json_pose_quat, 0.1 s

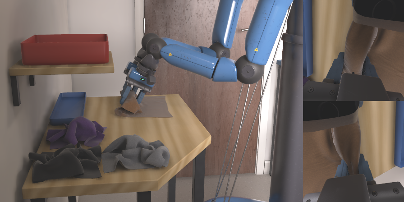R 542 -87 30, 44 8 -90, 90 0 44, 23. L 544 27 29, 45 -9 -89, -89 0 -45, 41. Base. Camera 638 1354 402, -13 -96 -27, -99 13 0
{"right": {"position": [0.542, -0.087, 0.030], "rotation": [0.132, 0.682, 0.695, 0.187], "gripper": 0.023}, "left": {"position": [0.544, 0.027, 0.029], "rotation": [0.131, -0.681, 0.694, -0.193], "gripper": 0.041}, "base": [0.000, 0.000, 0.000]}

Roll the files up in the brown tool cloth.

{"right": {"position": [0.542, -0.087, 0.034], "rotation": [0.180, 0.667, 0.683, 0.238], "gripper": 0.021}, "left": {"position": [0.544, 0.028, 0.031], "rotation": [0.181, -0.665, 0.683, -0.239], "gripper": 0.040}}
